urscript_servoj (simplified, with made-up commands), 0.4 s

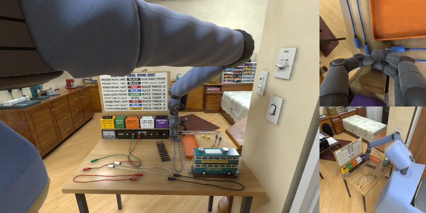R joints 91 58 -122 88 -45 -12 -46, 845 -570 21, 33 -9 -94, -91 25 -34, 0, tips 0 -8 157, 15 6 159, -15 5 160. Torso joints 791. Base. Camera -121 -425 556, 95 -4 -31, -5 -100 -2
servoj([1.5958, 1.0102, -2.1332, 1.5285, -0.7852, -0.2163, -0.8038])
rq_move(255)
set_thumb([0.000, -0.008, 0.157])
set_index([0.015, 0.006, 0.159])
set_middle([-0.015, 0.005, 0.160])
set_torso([0.791])
set_base([0.000, 0.000, 0.0000])

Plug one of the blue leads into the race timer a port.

servoj([1.5888, 1.0082, -2.1329, 1.5262, -0.7772, -0.2215, -0.8040])
set_index([0.015, 0.005, 0.159])
set_middle([-0.015, 0.004, 0.159])
